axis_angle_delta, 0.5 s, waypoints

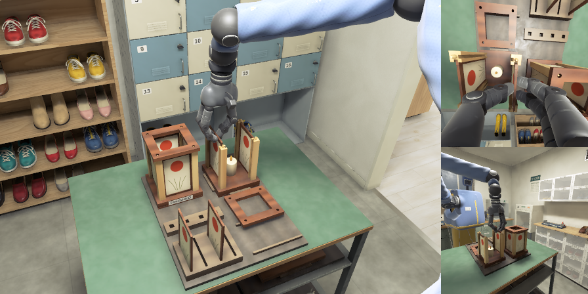R 846 -162 214, 2 6 -100, 19 98 7, 0, tips 0 -11 176, 15 11 178, -15 12 177. Base. Camera 67 369 880, 65 -46 -61, -56 -83 2

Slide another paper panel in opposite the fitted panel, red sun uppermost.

position: -0.1 0.0 -1.5; rotation: 0.97 0.04 -0.25 0.1; gripper: 0.4; thumb: 0.0 -0.2 0.0; index: 0.0 0.2 0.0; middle: 0.0 0.2 0.0
base: 0.0 0.0 0.0
